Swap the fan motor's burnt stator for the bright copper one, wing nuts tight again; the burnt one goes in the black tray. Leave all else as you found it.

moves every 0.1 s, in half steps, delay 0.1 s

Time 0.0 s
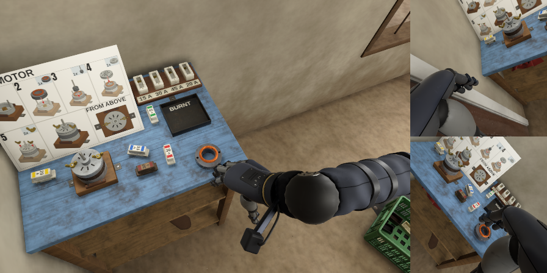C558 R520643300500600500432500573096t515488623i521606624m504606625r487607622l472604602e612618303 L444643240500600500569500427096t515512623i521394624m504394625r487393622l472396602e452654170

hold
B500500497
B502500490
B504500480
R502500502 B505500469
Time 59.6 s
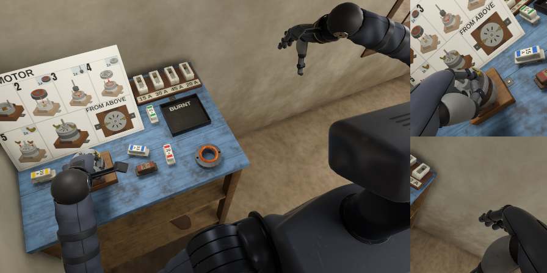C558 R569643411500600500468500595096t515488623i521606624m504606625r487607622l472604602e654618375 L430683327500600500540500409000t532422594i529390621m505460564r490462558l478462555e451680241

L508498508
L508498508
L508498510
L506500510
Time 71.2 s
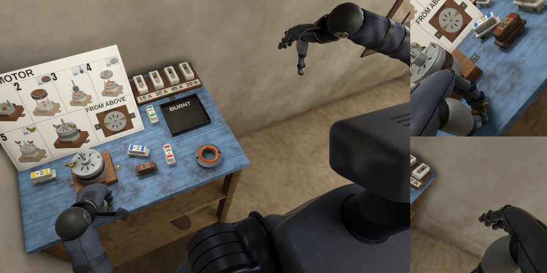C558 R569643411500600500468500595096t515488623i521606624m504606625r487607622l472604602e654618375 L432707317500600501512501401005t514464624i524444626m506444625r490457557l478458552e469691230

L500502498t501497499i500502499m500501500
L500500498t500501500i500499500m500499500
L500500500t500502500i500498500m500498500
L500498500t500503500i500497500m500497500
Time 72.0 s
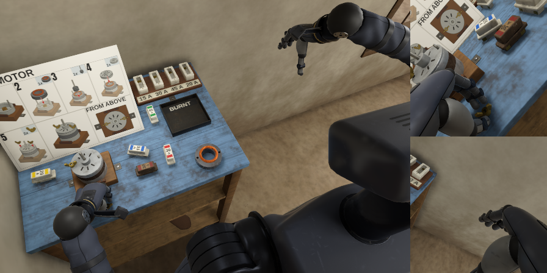C558 R569643411500600500468500595096t515488623i521606624m504606625r487607622l472604602e654618375 L432704317500600500512500401021t514472624i524435626m506436625r490459558l478459552e468690231

L492416508r500501506l501502503e450476526
L484406516l501500505
L478406522
L470410526r500500502
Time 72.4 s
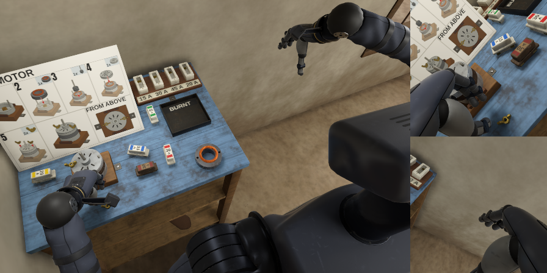C558 R569643411500600500468500595096t515488623i521606624m504606625r487607622l472604602e654618375 L430686319500600501512501401025t515473624i524432626m506433625r490460564l479461558e458685235

L464418532i500501500m500499501l500500501
L452438546r500500501
L442458556
L438480560
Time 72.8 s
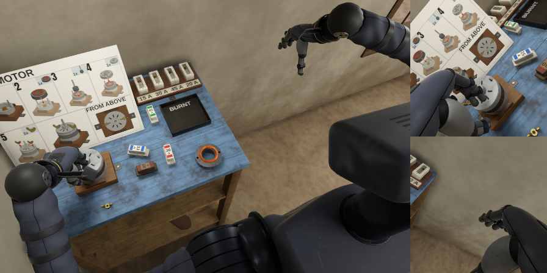C558 R569643411500600500468500595096t515488623i521606624m504606625r487607622l472604602e654618375 L421671328500600500512500401026t515473624i524433626m506432626r490460566l479461559e444672243

L442494556
L454500542
L470502528
L486502516
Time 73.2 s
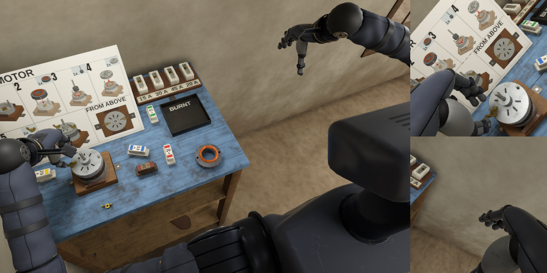C558 R569643411500600500468500595096t515488623i521606624m504606625r487607622l472604602e654618375 L409669338500600500512500401026t515473624i524433626m506432626r490460566l479461559e436659249

hold
hold
hold
hold
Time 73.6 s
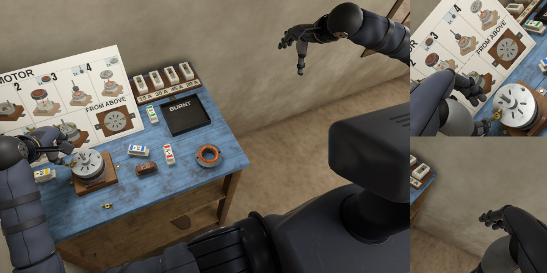C558 R569643411500600500468500595096t515488623i521606624m504606625r487607622l472604602e654618375 L408669339500600500512500401026t515473624i524433626m506432626r490460566l479461559e435658250

L500508500500494500500
L500516500500486500500
L500526500500478500500
L500534500500472500500
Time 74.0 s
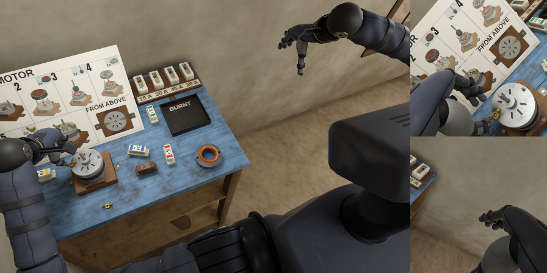C558 R569643411500600500468500595096t515488623i521606624m504606625r487607622l472604602e654618375 L408671339500600500519500402026t515473624i524433626m506432626r490460566l479461559e436660250

L500544500500476500500
L500550500500484500500
L500542500
L502530500
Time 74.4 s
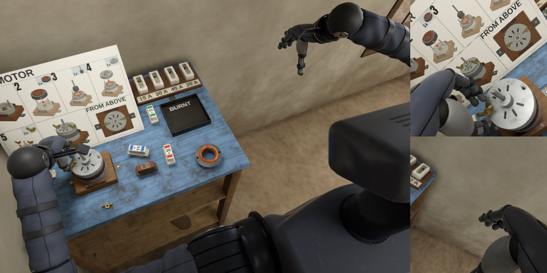C558 R569643411500600500468500595096t515488623i521606624m504606625r487607622l472604602e654618375 L408681339500600500534500406026t515473624i524433626m506432626r490460566l479461559e439665248

L500516500
hold
hold
Lt500497501i500505500m500505500
Lt500496501i500506500m500506500
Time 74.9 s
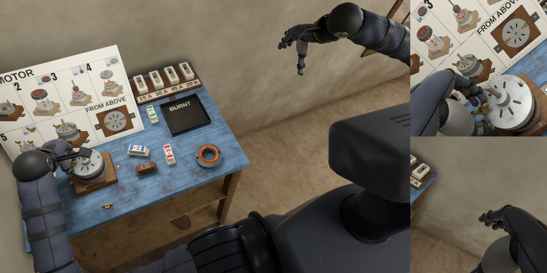C558 R569643411500600500468500595096t515488623i521606624m504606625r487607622l472604602e654618375 L408684339500600500534500406025t515473624i524433626m506433626r490460566l479461559e440668248

Lt500495500i499506500m500506500
Lt501499499i499506499m500506499
Lt501500499i500506499m500506499
Li500505500m500506500
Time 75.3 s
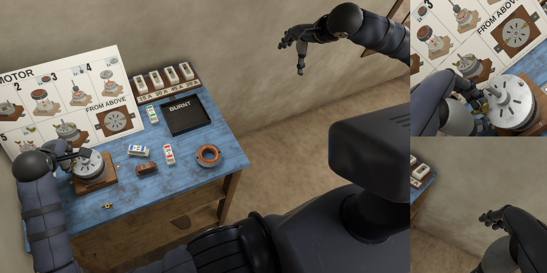C558 R569643411500600500468500595096t515488623i521606624m504606625r487607622l472604602e654618375 L408684339500600500534500406014t514471624i523442625m506441625r490460566l479461559e440667248

L502500500i500499500m500505500
Lm500505500
Lt500496499i500503499m500501499
Lt501492498i499506499m500502498r500499498l500500498
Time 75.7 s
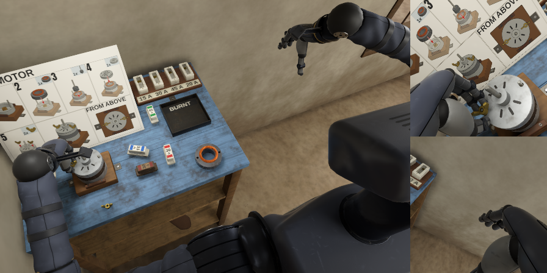C558 R569643411500600500468500595096t515488623i521606624m504606625r487607622l472604602e654618375 L408684339500600500534500406012t515471624i524442625m506446626r490460566l479461559e440668248

Lt500495499i499505499m500501498r500500497l501500497
Lt500496500i499504499r500500497
Lr500500497l501499498
Lr500500497l500500498
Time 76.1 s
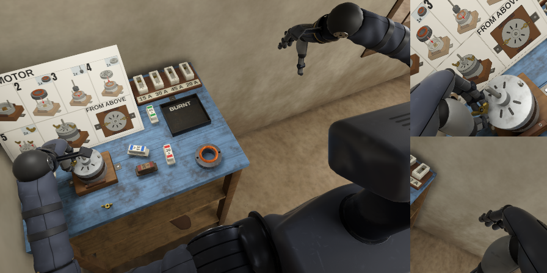C558 R569643411500600500468500595096t515488623i521606624m504606625r487607622l472604602e654618375 L408684339500600500534500406007t515467624i524444625m506446624r490460563l479461557e440668248

Li499504499r500500497l500500498
Lt501496499l500500498
L500498500i499505498m500502499r500499498l500499498
L500496500r500499498
Ll500499498
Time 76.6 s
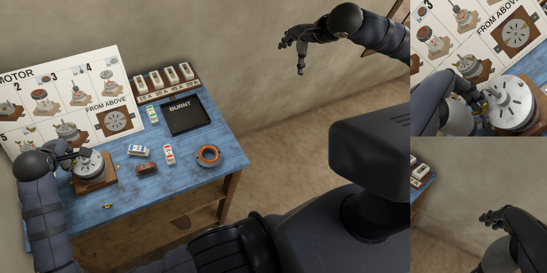C558 R569643411500600500468500595096t515488623i521606624m504606625r487607622l472604602e654618375 L408684339500600500534500406007t515466624i524444626m506446624r490460559l479460554e440667248

Lr500499498
Ll500499499
L500498498r500499499
hold
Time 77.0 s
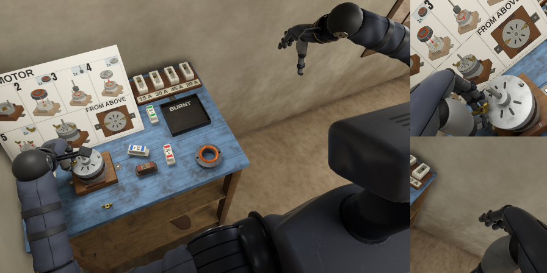C558 R569643411500600500468500595096t515488623i521606624m504606625r487607622l472604602e654618375 L408683339500600500534500406006t515467624i524444625m506446624r490459557l478459552e440667248

L500496500
L500488500t501494499i499506499m500503500r499499500
L500476500t501494498
L502456498t501493498
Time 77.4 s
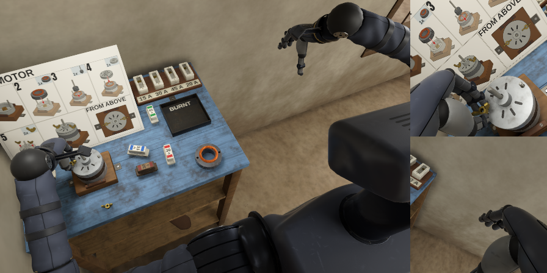C558 R569643411500600500468500595096t515488623i521606624m504606625r487607622l472604602e654618375 L408682339500600500534500406006t515467624i524444626m506447625r490458557l478458552e439667248

L508440496i499507498m500503499
L536446486500506500500
L566468472498512500500
L584496462498514500500
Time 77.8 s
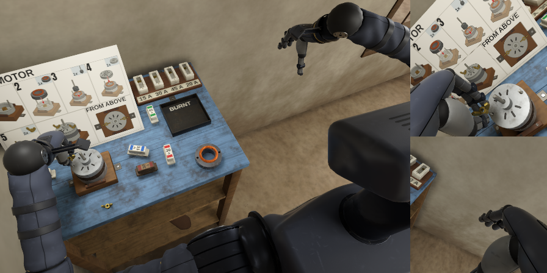C558 R569643411500600500468500595096t515488623i521606624m504606625r487607622l472604602e654618375 L413671337500600500531500405005t515467624i525445626m506447625r489458557l478458552e437663248

L590516458500516500500
L590534460500516498500
L586544462498514498500
L580552464498514500500
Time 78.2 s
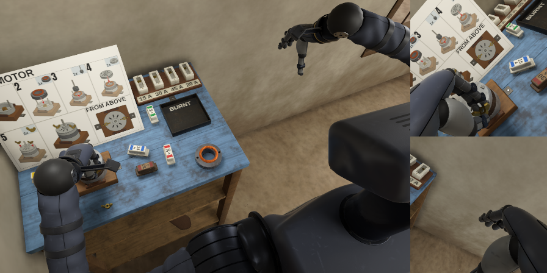C558 R569643411500600500468500595096t515488623i521606624m504606625r487607622l472604602e654618375 L432675329500600501520501402005t515467624i525445626m506447625r489458557l478458552e444672243

L572558468500514500500
L550568478500508498500
L526576488498504498500t502492498
L508582496
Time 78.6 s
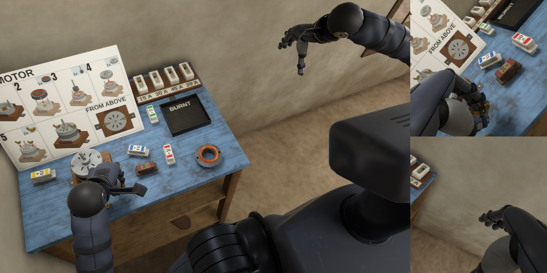C558 R569643411500600500468500595096t515488623i521606624m504606625r487607622l472604602e654618375 L445689323500600500513500401005t515467624i525445626m506447625r489458557l478458552e457683235

L502580500
L500564500
L500546498
L500532500
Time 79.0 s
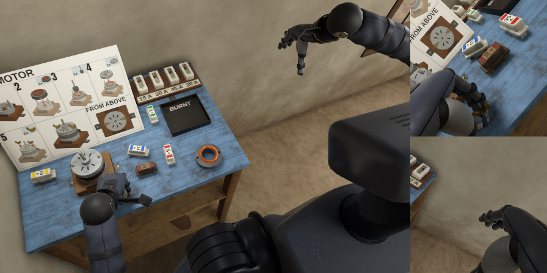C558 R569643411500600500468500595096t515488623i521606624m504606625r487607622l472604602e654618375 L446704323500600499512499401005t515467624i525445626m506448625r489458557l478458552e466688230

L502522500
L500512500
hold
L500504498500500500500
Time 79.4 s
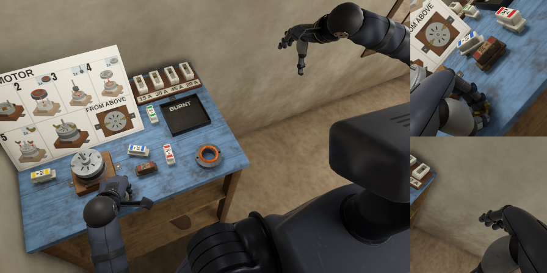C558 R569643411500600500468500595096t515488623i521606624m504606625r487607622l472604602e654618375 L446707323500600500512500401005t515467624i524446626m506448625r489458557l478458552e468690229

hold
Lt501494499i499504499m500501500
Lt500498500i500501500
L498502500t500501500i500499500m500499500
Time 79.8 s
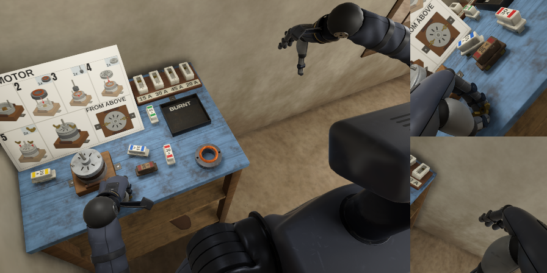C558 R569643411500600500468500595096t515488623i521606624m504606625r487607622l472604602e654618375 L446707323500600500512500401006t515468624i525446626m506448625r489458557l478458552e469690229

Lt500502500i500498500m500498500
L500500500t500503500i500496500m500496500
Lt500504500i500495500m500495500
L498496500t500511500i500483500m500485500r500500503l500500502
